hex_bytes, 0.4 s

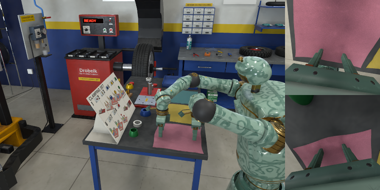R 104 703 1031, 0 100 0, 22 0 98, 60. L 285 697 990, 0 100 0, 22 0 98, 60. Base. Camera 723, 0 41 91, 100 1 0

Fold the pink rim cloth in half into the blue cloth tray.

7FF8068868008008007457FB8008D8800800800745800800800
